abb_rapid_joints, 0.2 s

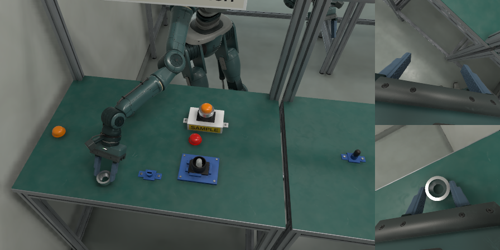R joints 53 40 85 41 -37 -54 157, 346 -847 40, 27 -52 -81, -89 -46 1, 51. L joints 21 40 -12 128 -134 98 17, 448 237 150, 49 -18 -85, -35 -94 0, 110. Torso joints 443. Base. Camera 928 -959 943, -48 40 -78, 65 76 -1
T_ROB_R: MoveAbsJ [52.9,40.3,84.9,41.1,-36.5,-53.6,156.8], vmax, fine, tool0;
T_ROB_R: g_MoveTo 51.2;
T_ROB_L: MoveAbsJ [21.0,39.9,-12.4,128.0,-133.8,98.3,17.1], vmax, fine, tool0;
T_ROB_L: g_MoveTo 110.0;
Set_torso [443.4];
Set_base [0.0,0.0,0.0];

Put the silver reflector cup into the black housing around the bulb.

T_ROB_R: MoveAbsJ [56.5,36.6,82.2,50.5,-36.9,-60.2,153.9], vmax, fine, tool0;
T_ROB_R: g_MoveTo 48.0;
T_ROB_L: MoveAbsJ [21.0,39.9,-12.3,128.0,-133.8,98.2,17.1], vmax, fine, tool0;
